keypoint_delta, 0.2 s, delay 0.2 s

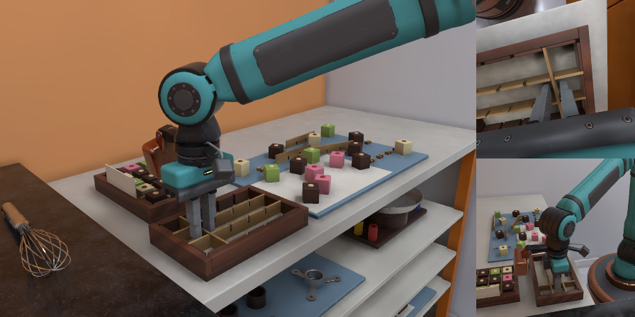R -68 335 597, 0 100 0, -73 0 -68, 16. Camera 371, -1 34 94, 100 3 0

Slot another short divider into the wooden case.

R515448532497500504505500496
